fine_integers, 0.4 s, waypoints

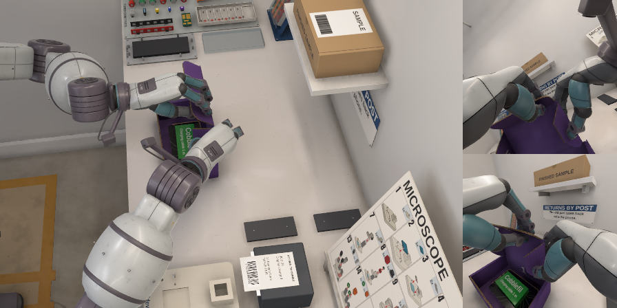R 830 45 135, 0 67 -75, 90 32 28, 34, tips 20 31 153, 30 85 154, 5 85 154. L 817 79 207, 73 5 -68, -68 -6 -73, 0, tips 22 -48 152, 32 -64 154, 6 -66 153. Base. Camera 759 -731 1132, 9 59 -81, 99 -15 0
83049,4503,13485,-13990,-22197,-8440,3382,1988,3059,15292,2961,8498,15412,540,8466,15400,81700,7872,20668,-17998,16574,-7381,0,2213,-4753,15217,3178,-6431,15380,571,-6588,15305,0,0,0

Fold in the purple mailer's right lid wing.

83505,5971,12961,-16516,-19697,-7638,3013,2160,2754,15370,2959,7748,15475,541,7748,15463,81749,7867,20307,-18132,16735,-7184,0,2516,-7355,14116,2878,-4432,14481,671,-5689,14906,-57,28,1
